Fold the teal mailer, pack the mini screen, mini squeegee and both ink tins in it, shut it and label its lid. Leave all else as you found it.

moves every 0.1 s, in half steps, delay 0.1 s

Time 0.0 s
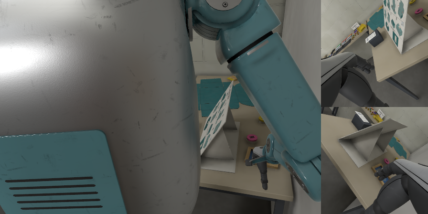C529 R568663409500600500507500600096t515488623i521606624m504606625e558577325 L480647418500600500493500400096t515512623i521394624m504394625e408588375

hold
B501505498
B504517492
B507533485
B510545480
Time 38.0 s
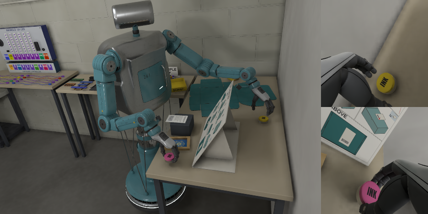C529 R490694477499600500578501437045t516514624i521575625m504574626e413667528 L623689552499600500434499575074t515498625i521409626m504409625e556640620

R498518502
hold
hold
hold
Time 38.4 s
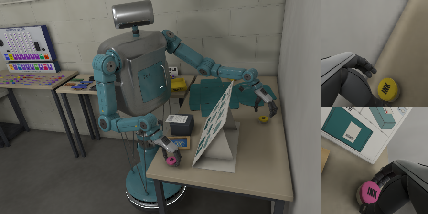C529 R491699478500600500578500437045t516514624i521575625m504574626e412667530 L624689550500600500434500575074t515498625i521409626m504409625e557639617

Rt500512499i500493499m500496499 L498518496t500499500i500502500m500503500
Rt500504500i500497500m500498500 L497538494t500497500i500504500m500505500
Rt500499500i500501500m500501500 L498546496i500504500m500505500
R500494500t500499500i500501500 L500540498t500497500i500504500m500505500
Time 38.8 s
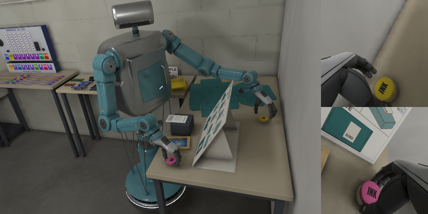C529 R491699478500600500578500437046t516514624i521575625m504574626e412667530 L624693549500600500434500575071t515497625i521411626m504411625e556639616

R503456506500498498500t500498500i500502500m500502500 L500524500t500497500i500504500m500505500
R506418515498494498500t500498500i500502500m500503500 L500508500t500497500i500504500m500505500
R514420547495484495500t500495500i500506500m500507500 Lt500497500i500504500m500505500
R521440578495472491500t500495500i500508500m500510500 Lt500497500i500504500m500505500
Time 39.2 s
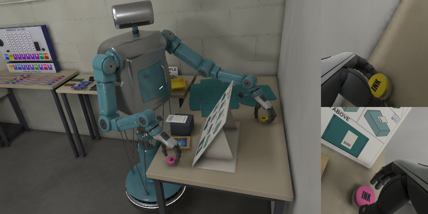C529 R491693478501600500578499438049t515512624i521577625m504576626e413667528 L624699549500600500434500575063t515494625i521415626m504417625e555639614

R525456596494466487500t500497500 Lt500496500i500505500m500505500
R526462600494466487500 Li500505500m500505500
R528462599494466487500 Lt500496500i500505500m500505500
R527464591494468487500t500501500 Lt500496500i500505500m500505500
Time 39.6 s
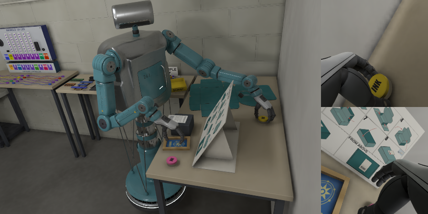C529 R497680498510599496590489458063t515508624i522585625m504586626e410667532 L624699549500600500434500575052t515490625i521421626m504423625e555639614

R517478558497478492500 Lt500496500i500506500m500505500
Lt500499500i500501500m500501500
Lt500493499i500504499m500501499
L500498500t501486498i500507498m500503498
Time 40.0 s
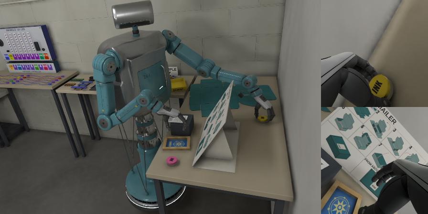C529 R501675510516599495595483473062t515508624i522585625m504586626e410667534 L624699549500600500434500575048t515489625i521425626m504427626e555639614

R500500500 L500488500t501483498i500510498m500505498
L500474500
L500448500t501483498i499512498m500507499
L500430500
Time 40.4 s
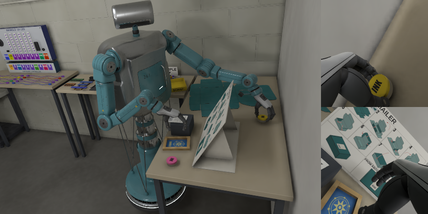C529 R501675510516599495595483473062t515508624i522585625m504586626e410667534 L624696549500600500434500575045t515486624i521425625m504427625e556639615

L500448500
L500480500
hold
hold
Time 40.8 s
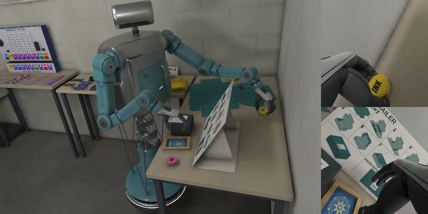C529 R501675510516599495595483473062t515508624i522585625m504586626e410667534 L624687549500600500434500575045t515487624i521426625m504428625e557638617

Rt500503500i500497500m500497500 L476504535
Rt500509500i500492500m500491500 L450506570498498498500
Rt500512500i500488500m500488500 L433500584498496498500
Rt500511500i500488500m500487499 L429490579500496500500
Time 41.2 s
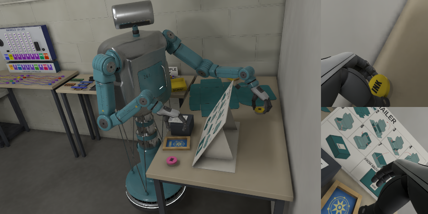C529 R501675510516599495595483473056t515512624i521582625m504582626e410667534 L619687556501600500433501575045t515487624i521426625m504428625e554644627

Rt500509500i500495500m500494499 L428488575500494502500
Rt500502500i500495500m500495500 L428488575500494502500
Rt500503500m500498500 L427486577500494502500
Ri500496500 L427484577
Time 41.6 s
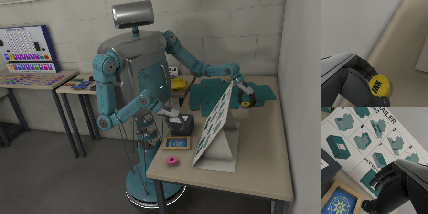C529 R501675510516599495595483473033t516523624i521572626m504571625e410667534 L604685572501600499430502572045t515487624i521426625m504428625e546651648

Rt500501500i500499500 L426484575502496502500
Rt500501500 L428486575502494502500
L428486575500494502500
L427486577500494502500e439486578
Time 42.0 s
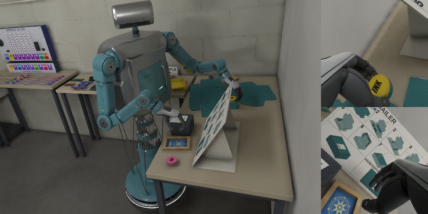C529 R501675510516599495595483473030t516524624i521569626m504570625e410667534 L588682589501600500428501569045t515487624i521426625m504428625e536651667

L427484577502494502500e430482573
L432486571502494502500e431478567
L459490543t500483497i500511498
L486498516
